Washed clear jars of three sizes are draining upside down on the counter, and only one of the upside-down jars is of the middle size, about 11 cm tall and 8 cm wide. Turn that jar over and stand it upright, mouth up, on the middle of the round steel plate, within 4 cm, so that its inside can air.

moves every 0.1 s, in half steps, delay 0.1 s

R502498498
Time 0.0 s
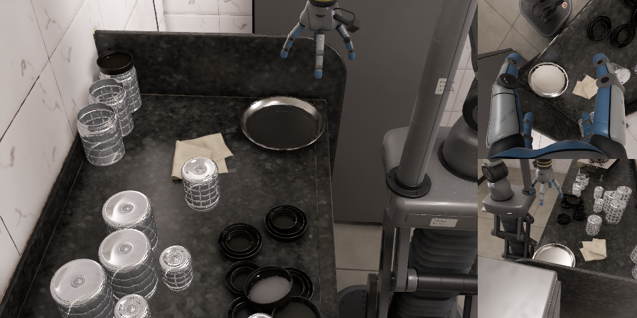C544 R542662500500600501400500509126t500427623i572500623m500572623r428500623e601598467

R499502496503500505500
R493510493509502509500
R488522486514504516500
R479532479519504525500
R470544473521502535500
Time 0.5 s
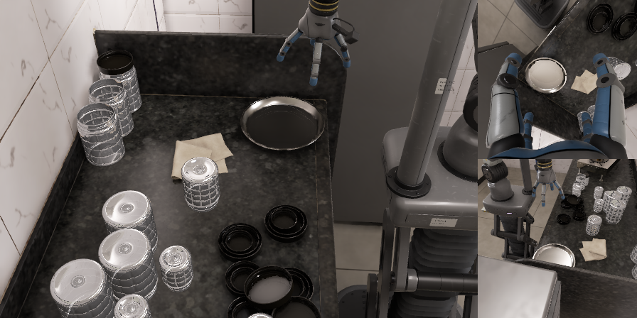C544 R539666499491599508401490510126t500427623i572500623m500572623r428500623e603596465

R462558470522502544500
R456568467515504551500
R453574465506502553500
R457568465499502548500
R468552471493500537500
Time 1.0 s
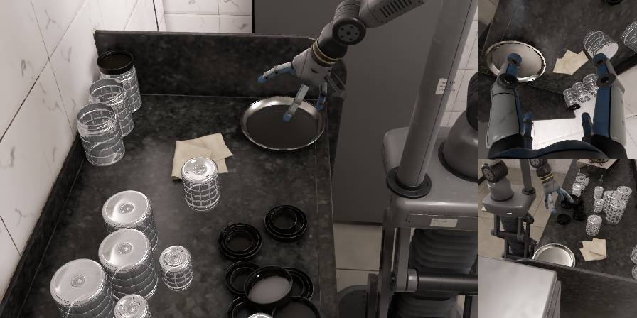C544 R526683491452585521414449509126t500427623i572500623m500572623r428500623e607595461

R484528486495500520500
hold
R503500496500500502500
hold
hold
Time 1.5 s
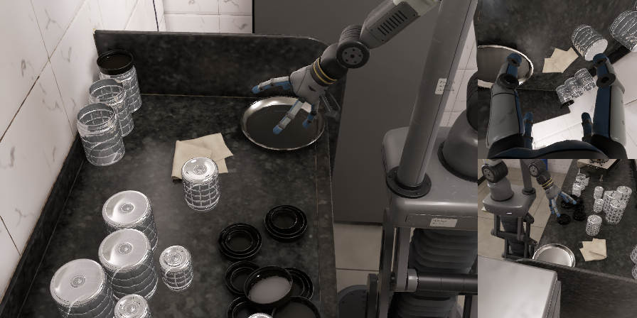C544 R522689488441579519422439511126t500427623i572500623m500572623r428500623e602596462

hold
hold
R502498500
hold
R504496499
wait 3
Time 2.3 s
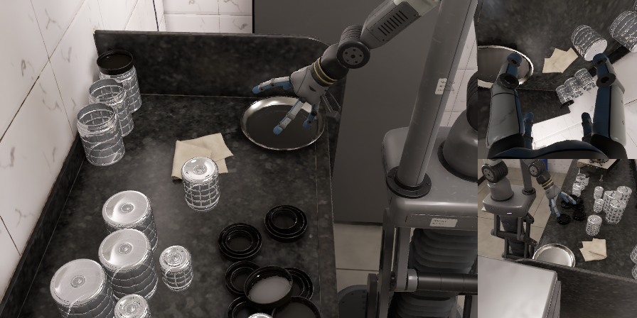C544 R522688488441579519422439511126t500427623i572500623m500572623r428500623e602596462

R494508497499502508500
R485522490497502518500
R474542482489502531500
R467556477482504540500
R463564474474504541500
R465566475468502542500
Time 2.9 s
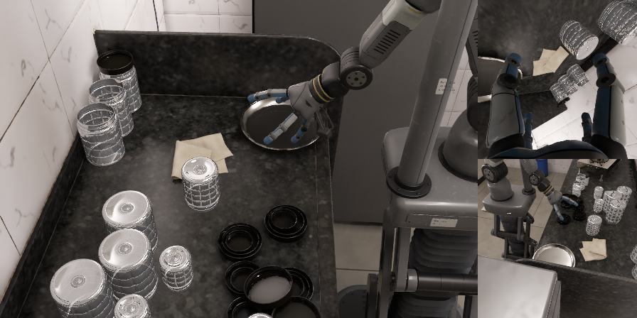C544 R516697485427567516436425518126t500427623i572500623m500572623r428500623e592601465

R469566477462502541500
R472562482460502539500
R474558484460500539500
R476554484460500539500
R480550487462498537500
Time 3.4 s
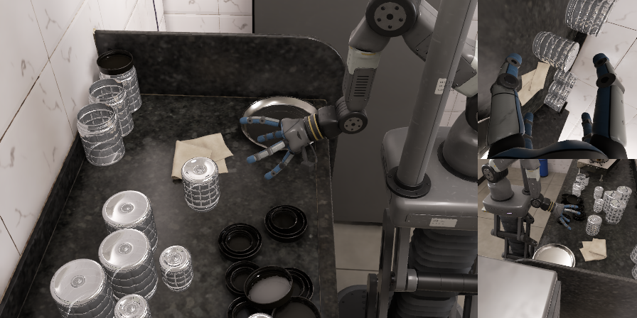C544 R506713479408539499465418546126t500427623i572500623m500572623r428500623e569624475

R483544489467496536500
R487536494473496532500
R491528495480496527500
R495520495487498522500
R498512498492498515500
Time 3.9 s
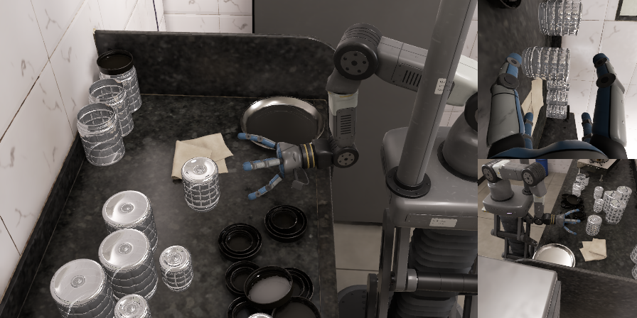C544 R501724476401508489487427567126t500427623i572500623m500572623r428500623e560652481

R500504498495498507500
hold
hold
R491502495
R479506489
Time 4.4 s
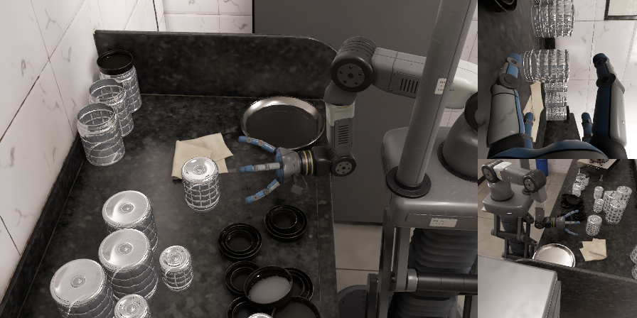C544 R501726476401500488491430571126t500427623i572500623m500572623r428500623e559658482

R466508485
R456510485
R451510487
R449510487
R449508489
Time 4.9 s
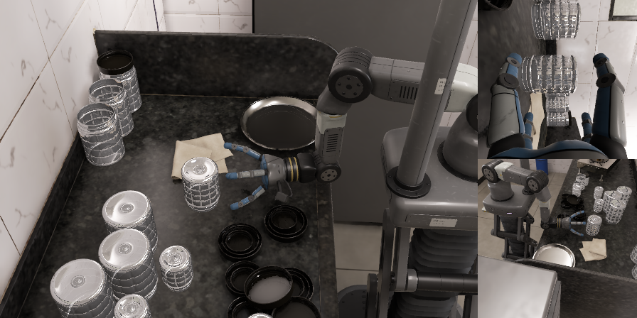C544 R490729473401500487491430571126t500427623i572500623m500572623r428500623e557661476

R449504491
R456502494
R464500495
R474500496
R482498495
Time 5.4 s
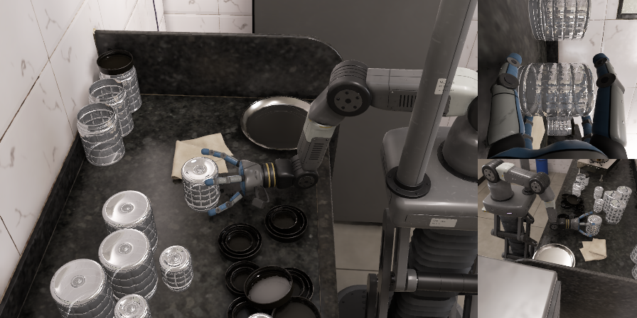C544 R477730470401500488491430571126t500427623i572500623m500572623r428500623e556666472

R492496497
hold
R502498500
R502498500
Rt500505500i495500500m500495500r505500500
R502506498
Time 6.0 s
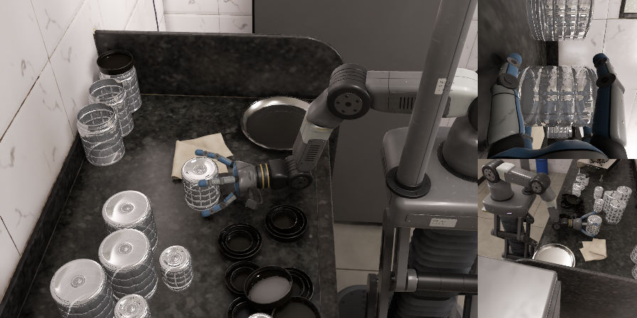C544 R474730470401500488491430571126t500427623i572500623m500572623r428500623e556667471

R502514498t500505500
R502512498t500504500i496500500m500496500r504500500
R502506500t500503500i501500500m500500501r504500500
Rt500503500i500500501m500500501r504500500
R502500498t500503500i500500501r504500500
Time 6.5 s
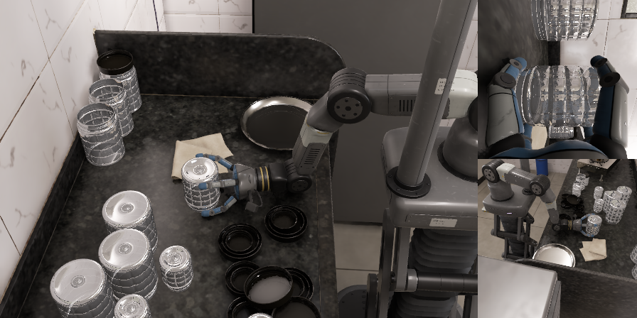C544 R474733470401500488491430570122t500435623i569500623m500570623r436500624e556670471

Ri499500500r503500499
Rt500502500r499500500
Rt500502500i499500500m500501500
hold
Ri500500501
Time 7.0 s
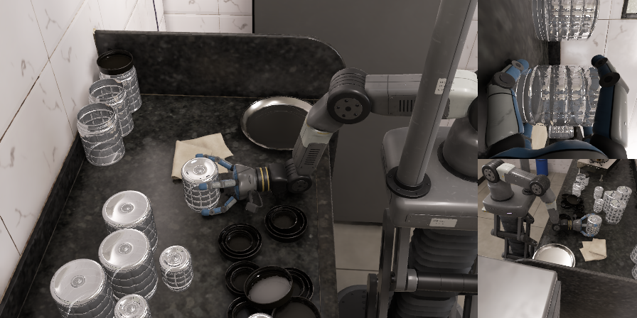C544 R474733470401500488491429570119t500438623i570500623m500571623r437500624e556670471

Rt500502501i491500503m500492503r507500501
Rt500512502i475500504m500476505r522500501
Rt500522501i461500502m500461503r537500498
R500498500500500502500t500524500i459500501m500460502r538500497
Rr537500497
hold
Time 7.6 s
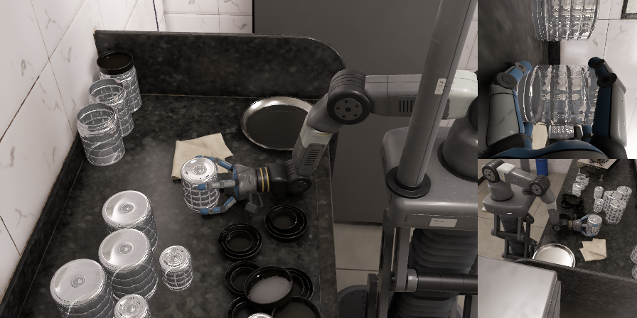C544 R474733470401500488491429570111t500442624i566500624m500566625r441500624e556670471

R502494500
R502482500
R504464501
R508442503500502500500
R512426512506504501500
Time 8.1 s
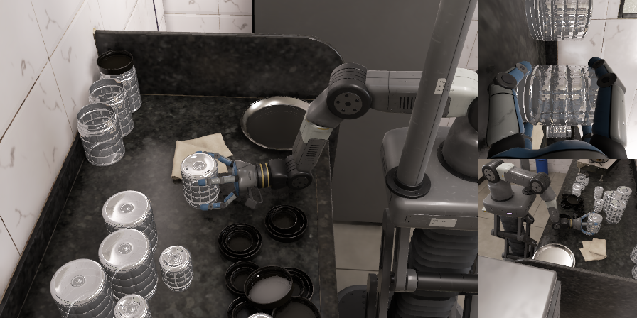C544 R475728470401500488491430570111t500442624i566500624m500566625r441500624e556667471

R528420532530508502500
R543424553556514504500
R552448562574516505500i460499501r537499497
R554476562587518503500i460499501r537499497
R552492562593518499500i460499501r537499497
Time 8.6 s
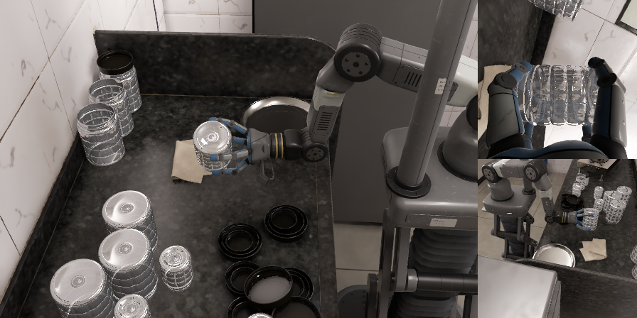C544 R484712482400500499499406534111t500442624i566500624m500566625r441500624e558647476

R550496560594516495500i460499501r537499497
R550496558592516493500i460498501m499463502r537499497
R550496558592516491500i460498501m499463502r537498497
R550498558593516487500i460498501m499463502r537498497
R548498556591516483500i460498501m499463502r537498497
